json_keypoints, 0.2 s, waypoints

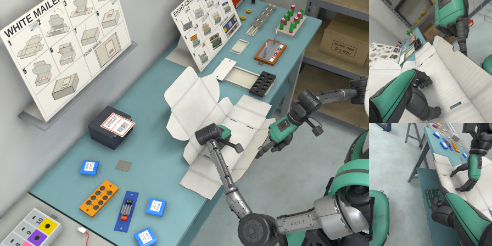R 335 -60 871, -13 -15 -98, 68 71 -20, 0, tips 26 83 87, 26 143 97, 5 40 64, -10 38 59, -21 38 55. L 525 50 868, 6 -1 -100, -5 100 -1, 62, tips 15 -8 124, 21 -85 126, 4 -86 125, -12 -87 122, -27 -88 110. Base. Camera 143 902 2062, 35 -56 -75, -85 -52 -1
{"right": {"points": [351.5, -42.7, 989.0, 328.6, -67.4, 873.4, 342.1, -53.2, 869.4], "thumb": [26.4, 83.4, 87.1], "index": [25.8, 143.3, 96.6], "middle": [5.3, 40.0, 63.9], "ring": [-9.9, 37.7, 58.8], "little": [-20.9, 37.5, 54.5]}, "left": {"points": [517.6, 51.3, 987.3, 523.4, 90.8, 867.0, 527.4, 8.9, 868.2], "thumb": [14.7, -8.3, 124.1], "index": [21.0, -84.5, 125.9], "middle": [4.1, -86.2, 125.3], "ring": [-12.4, -86.6, 121.6], "little": [-27.4, -88.1, 109.6]}, "base": [0.0, 0.0, 0.000]}

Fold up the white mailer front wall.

{"right": {"points": [369.3, -45.5, 1006.1, 348.5, -69.1, 889.9, 361.6, -54.4, 886.3], "index": [19.8, 150.4, 86.9], "middle": [5.4, 40.0, 63.9], "ring": [-10.0, 37.6, 59.0], "little": [-20.2, 36.8, 55.2]}, "left": {"points": [517.5, 49.4, 974.8, 522.9, 93.0, 855.3, 526.9, 7.9, 854.8], "thumb": [15.0, -7.4, 124.3], "index": [22.1, -91.4, 125.7], "middle": [4.1, -85.9, 125.3], "ring": [-12.5, -86.7, 121.7], "little": [-27.4, -87.9, 109.6]}, "base": [0.5, 0.2, 0.000]}
